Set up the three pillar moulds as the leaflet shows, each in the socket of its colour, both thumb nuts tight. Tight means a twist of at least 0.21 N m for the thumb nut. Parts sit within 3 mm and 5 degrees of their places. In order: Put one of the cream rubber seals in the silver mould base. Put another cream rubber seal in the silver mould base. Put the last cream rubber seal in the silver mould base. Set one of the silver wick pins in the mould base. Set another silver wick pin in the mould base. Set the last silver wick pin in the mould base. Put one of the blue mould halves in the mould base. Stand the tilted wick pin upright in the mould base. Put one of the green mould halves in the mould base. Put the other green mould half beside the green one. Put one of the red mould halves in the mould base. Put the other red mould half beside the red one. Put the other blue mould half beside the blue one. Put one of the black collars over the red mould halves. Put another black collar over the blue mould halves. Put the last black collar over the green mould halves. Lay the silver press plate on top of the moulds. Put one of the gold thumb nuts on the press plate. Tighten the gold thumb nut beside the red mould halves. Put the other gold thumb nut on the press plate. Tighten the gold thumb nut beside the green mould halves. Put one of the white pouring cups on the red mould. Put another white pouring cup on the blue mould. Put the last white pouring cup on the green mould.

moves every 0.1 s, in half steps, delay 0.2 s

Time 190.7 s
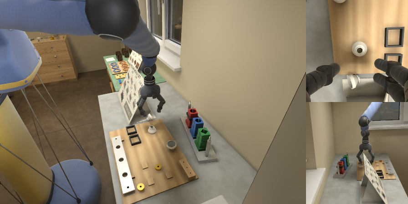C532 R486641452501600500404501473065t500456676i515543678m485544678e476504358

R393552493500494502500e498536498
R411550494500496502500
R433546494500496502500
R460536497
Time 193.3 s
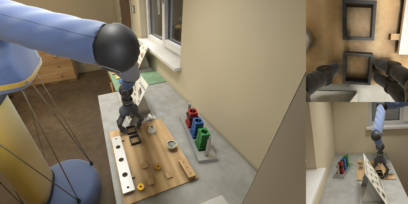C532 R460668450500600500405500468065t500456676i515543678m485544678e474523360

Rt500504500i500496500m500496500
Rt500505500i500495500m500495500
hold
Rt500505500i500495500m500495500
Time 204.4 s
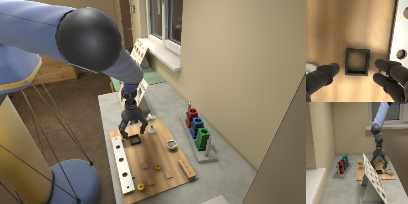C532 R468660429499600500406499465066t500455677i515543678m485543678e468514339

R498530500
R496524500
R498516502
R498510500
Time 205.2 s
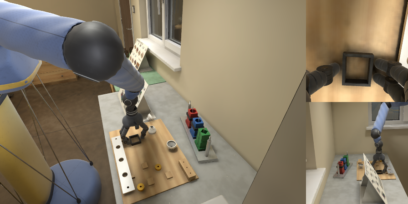C532 R468668429500600500406500465066t500455677i515543678m485543678e468519341

Rt500505500i500495500m500495500
Rt500505500i500495500m500495500
Rt500505500i500495500m500495500
Rt500501500i500499500m500499500
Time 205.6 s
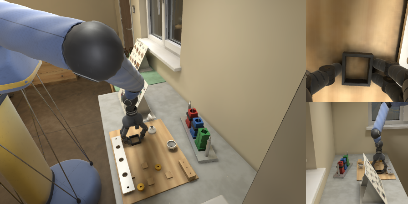C532 R468668429500600500406500465055t500461677i515538678m485538679e468519341

Rt500504499i500498499m500497499
Rt500507498i500496499m500495498
Rm500495499
Ri500495499m500495499
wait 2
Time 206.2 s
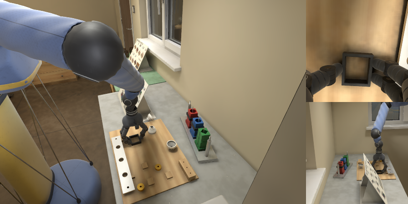C532 R468668429500600500406500465054t500462676i515538678m485538678e468519341

R500484502
R506470502
R524452498
R544440493500502500500e499458488
R571430489500506500500
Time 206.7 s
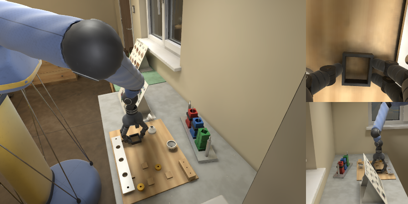C532 R470663429500600500406500465054t500462676i515538678m485538678e467516339

R591430486500508500500
R607432483500508500500
R613436481498508500500
R617436482498508500500e507464510
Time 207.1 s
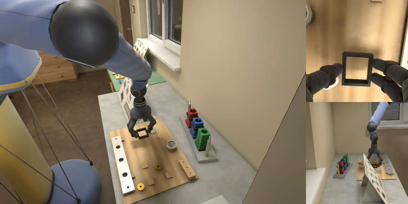C532 R488649426500600501405500469054t500462676i515538678m485538678e467506336

R617438482498508498500e509466515
R619440482500508498500e509470517
R619444480500510498500e512476523
R621444480498510498500
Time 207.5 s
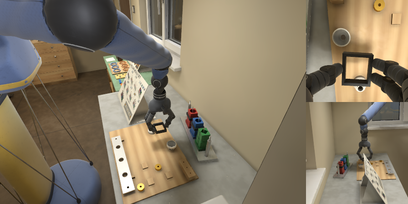C532 R510638422499600500403499474054t500462676i515538678m485538678e468499338

R619448480498508498500
R621454480500508498500
R619462480500510498500
R607484483498508498500
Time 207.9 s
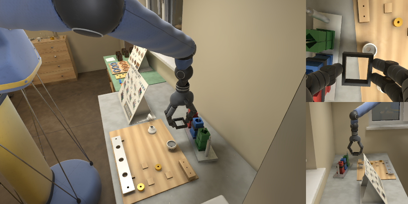C532 R539627417499600501402499481054t500462676i515538678m485538678e471495345

R589508486498506498500
R559536488498504498500e520530563
R536548494
R514546499
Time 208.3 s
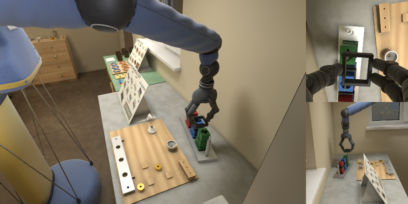C532 R557627415498600501401498486054t500462676i515538678m485537678e476497358

R500534498
R494516500
hold
hold
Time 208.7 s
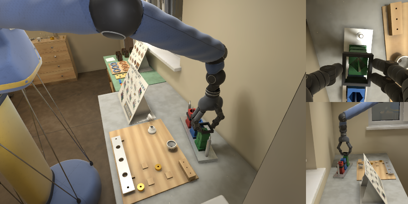C532 R561636414499600500401499486054t500462676i515538678m485537678e477502361

hold
hold
hold
R496500500
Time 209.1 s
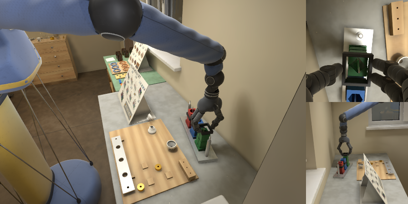C532 R561636414499600500401499486054t500462676i515538678m485537678e477502361

R496504500
R496508500
R496510502498498500500
R496510502
R496510502500498498500
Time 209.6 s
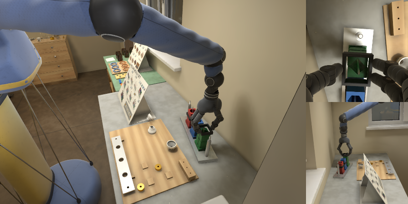C532 R560638414499600500401499486054t500462676i515538678m485537678e477503362

R496506500
R496504500
hold
hold
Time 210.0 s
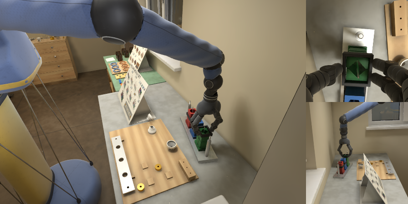C532 R560640414500600500401500485053t500462676i515538678m485538678e477504362

hold
hold
hold
R496496500
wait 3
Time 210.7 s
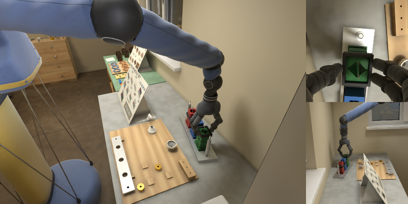C532 R560641414500600500401500485054t500462676i515538678m485537678e477505361

R496502500
R496510500
R496518500500502500500
R498522502
R498522500
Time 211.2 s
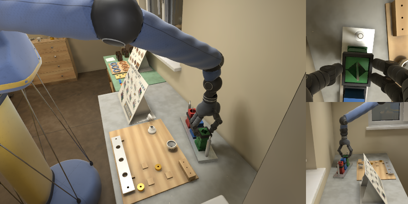C532 R560643414500600500401500486054t500462676i515537678m485537678e477506362

R498518500
R496516500
R496512500
R496508500
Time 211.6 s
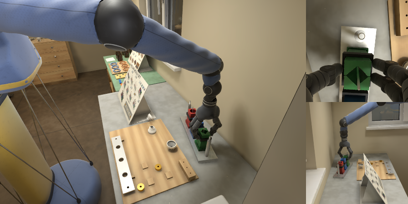C532 R560648414499600500401499486054t500462676i515537678m485537678e477509364

R498502500
hold
hold
hold
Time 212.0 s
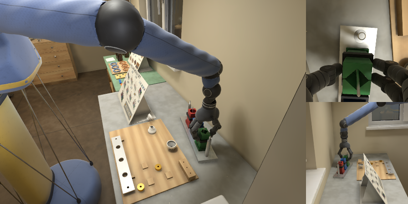C532 R560650414500600500401500486055t500461677i515538678m485538678e477510364

Rt500503500i500498500m500497500
Rt500501500i500499500m500499500
Rt500499500i500502500m500502500
Rt500497500i500503500m500503500
Rt500496500i500504500m500504500
hold
R496496502
Rt500499500
Rt500499500
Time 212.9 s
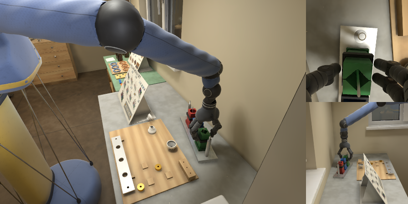C532 R560650414500600500401500486062t500457677i515542678m485542678e477511364

hold
R498488500
R498476500
R496454500
R490432501
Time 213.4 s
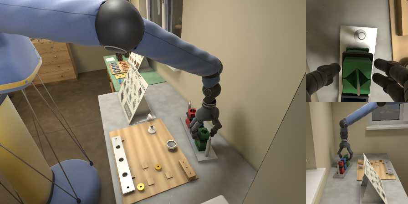C532 R560648414500600500401500486063t500456677i515542678m485542678e477509363

R478416497t500501500i500499500
R462408494500498502500e492444462
R435418490500496502500e482450441
R409440486500494502500e471466426
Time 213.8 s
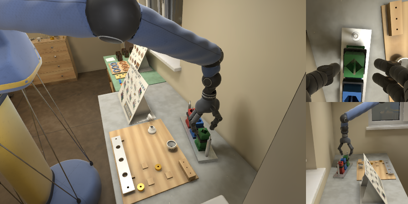C532 R555630413500600500401500485063t500457677i515541678m485542678e475499355

R388470479500494502500e464484416
R374500476500494502500e463494422
R368518476500492502500
R366524477500492504500
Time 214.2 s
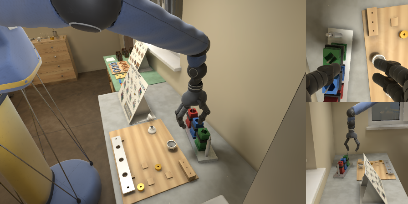C532 R532626408501600500402501481062t500457677i515541678m485542678e467493336

R366530477500492504500
R366532477500492502500e460518436
R366534477500492502500e460520440
R368536476500492502500e460518442
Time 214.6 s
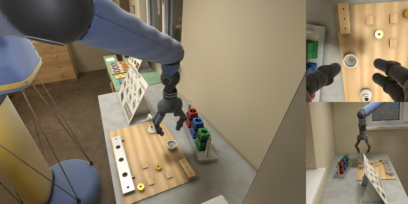C532 R508632403501600500403501476062t500457677i515541678m485542678e458495321

R370538474500492502500e461524448
R370538476500492502500e461524448
R372540478500492502500e463528456
R376544478500492502500e465528458
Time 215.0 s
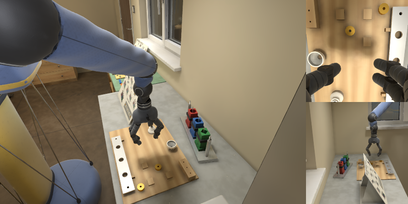C532 R482640398501600500405501470062t500457677i515541678m485542678e450499310

R388546479500494502500e466538464
R409546484502496502500e464546466
R435542488500496502500e474540474
R464534494e489526491
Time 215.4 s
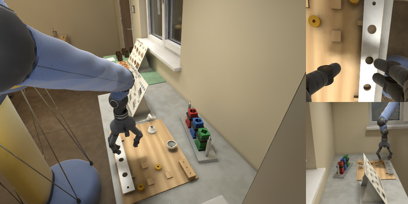C532 R457651393500600500406500466062t500457677i515541678m485542678e444507303

R484520499e496514496
Re496504494
hold
hold
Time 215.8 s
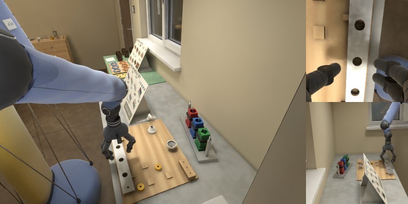C532 R455655392500600500406500465062t500457677i515541678m485542678e443511302

hold
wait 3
R498498502
hold
R498498502
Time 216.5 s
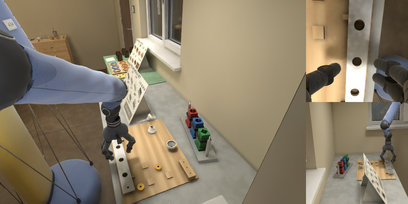C532 R455655392500600500406500465062t500457677i515541678m485542678e443511302

hold
hold
R498510500
R498522500
R496534502
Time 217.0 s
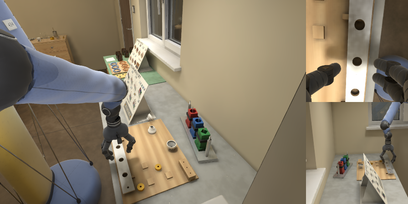C532 R455656393500600500406500465062t500457677i515541678m485542678e443511303

R498538502
R496536500
R498530500e504510506
R496520500
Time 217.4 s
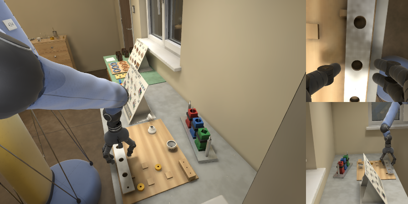C532 R455664393499600499406499465062t500457677i515541678m485542678e444515305

R498512502
R498504500
hold
R498498502
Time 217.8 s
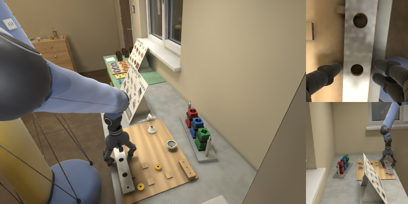C532 R455668392500600500406499465062t500457677i515541678m485542678e445516306

R498498502t500504500i500496500m500496500
Rt500505500i500495500m500495500
Rt500505500m500495500
Rt500505500i500495500m500495500
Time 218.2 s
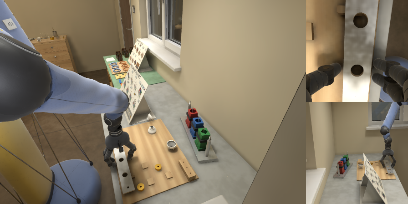C532 R455668393500600500406500465057t500460677i515539678m485539678e445516306

Rt500505500i500495500m500495500
Rt500505500i500495500m500495500
Rt500503499i500498499m500498499
Rt500509497i500493498m500493498
Rt500516495i500489497m500489497
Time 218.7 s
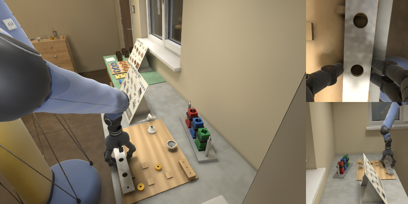C532 R455668393500600500406500465047t500465676i515535678m485535678e445516306

Rt500517495i500487497m500487497
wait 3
R500484502
R504468504
R519452511
R535442520500502500500
R560436530500506500500
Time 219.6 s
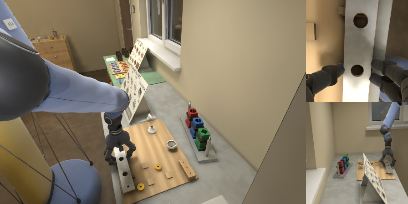C532 R456664393500600500406500465047t500465676i515535678m485535678e445514305

R581436541500506500500e530470530
R597440546500508500500e539470544
R605442549498508500500e543472549
R606446551498508500500e544480555
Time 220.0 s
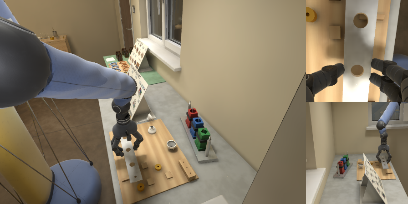C532 R472651401500600500405500469047t500465676i515535678m485535678e450508311

R608448551500508498500e542480555
R610450551500508498500e542478559
R608452551498508498500
R610452553498508498500
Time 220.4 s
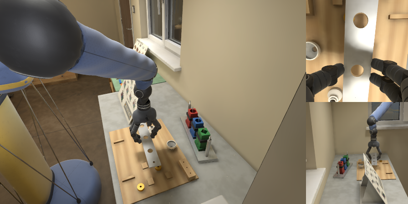C532 R492642410500600500403500474047t500465676i515535678m485535678e459503323

R610454553500508498500
R612456551500508498500e541484578
R612460551500508498500
R610464551500506498500
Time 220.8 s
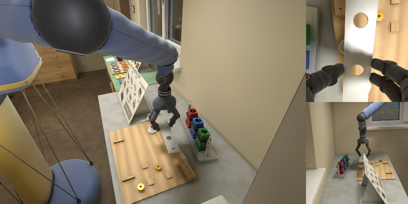C532 R515633420499600500402499479047t500465676i515535678m485535678e468500338

R601470550500506498500
R587482542498506498500
R566496534498506498500
R539506519
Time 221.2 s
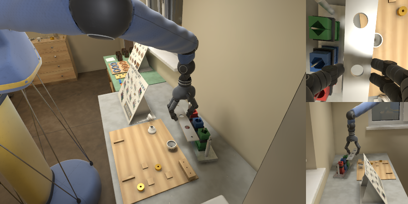C532 R538627431498600500401499484047t500465676i515535678m485534678e475499356

R519510509500502496500e508508528
R504506502
hold
hold
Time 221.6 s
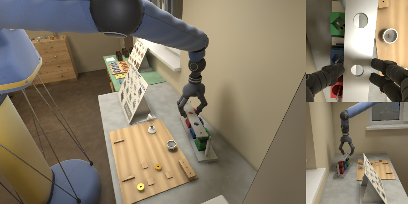C532 R546629435499600500401499487047t500465676i515535678m485534678e477500362

hold
hold
R506496502
R516496503
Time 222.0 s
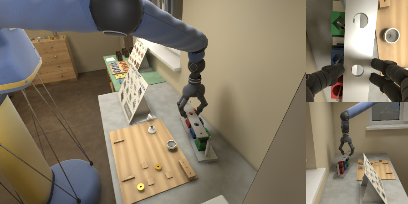C532 R546629435500600500401500487047t500465676i515535678m485534678e477500362

R524496504500500502500
R530498506
R532500506
R530500506
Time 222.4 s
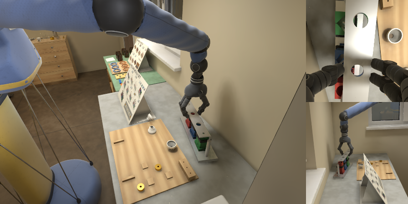C532 R550630435498600500401498487047t500465676i515535678m485534678e478501367

R522502503
R514504505
R506506504
R502506502
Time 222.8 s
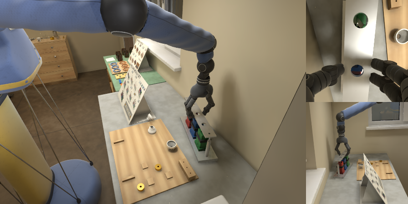C532 R556631436498600500401498487047t500465676i515535678m485534678e479503372

R498506500
R496506500
R496504500
hold
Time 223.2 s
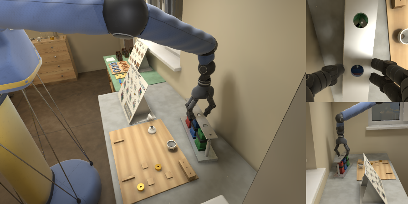C532 R558634436498600500401498487047t500465676i515535678m485534678e479504373

hold
R496496502
hold
hold
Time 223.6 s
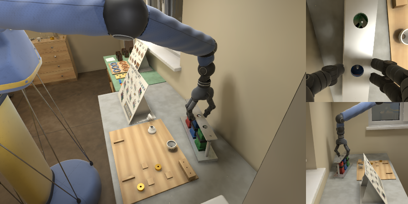C532 R557635436499600500401499487047t500465676i515535678m485534678e479505373

hold
hold
hold
R496494500
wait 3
R496498500
R496504500
R498510500
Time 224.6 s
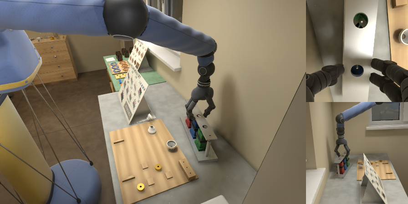C532 R557635436499600500401499487047t500465676i515535678m485534678e479505373

R498514502
R498514502
R496510502
R496506500
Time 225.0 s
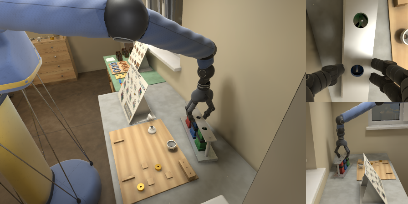C532 R557639436498600500401498487047t500465676i515535678m485534678e479507374

R496502500
hold
hold
hold
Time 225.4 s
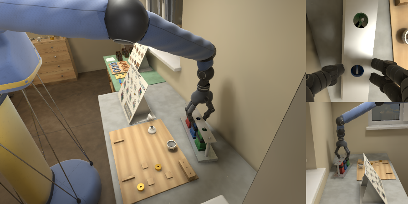C532 R557640436499600500401499487047t500466676i515535678m485535678e479508375

hold
hold
R496500502
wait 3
R494498500
hold
R496500498
hold
R498498498
